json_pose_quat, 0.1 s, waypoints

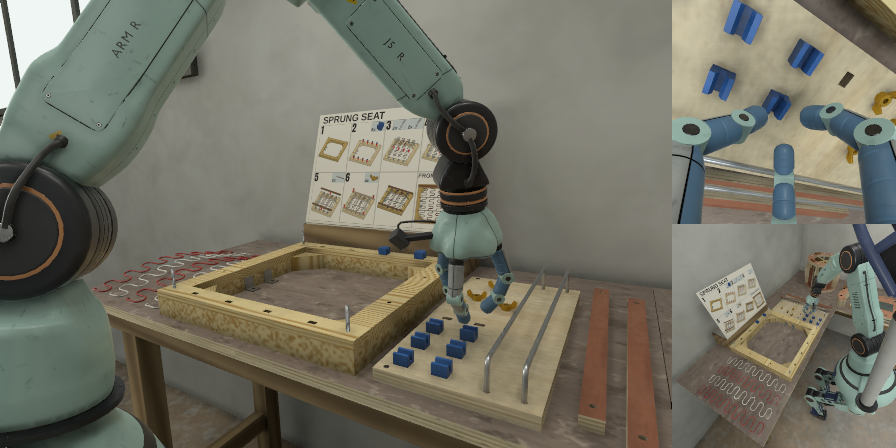R 375 -287 52, 19 0 -98, 98 -1 19, 30, tips 0 -23 147, 20 11 146, -20 12 146. Base. Camera -200 -458 283, 81 56 -18, 56 -83 -4
{"arm": {"position": [0.375, -0.287, 0.052], "rotation": [0.068, 0.708, 0.700, 0.069], "gripper": 0.030, "thumb": [0.000, -0.023, 0.147], "index": [0.020, 0.011, 0.146], "middle": [-0.020, 0.012, 0.146]}, "base": [0.000, 0.000, 0.000]}

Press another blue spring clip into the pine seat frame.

{"arm": {"position": [0.375, -0.287, 0.041], "rotation": [0.069, 0.708, 0.699, 0.067], "index": [0.020, 0.012, 0.146], "middle": [-0.021, 0.012, 0.146]}, "base": [-0.001, 0.000, 0.000]}
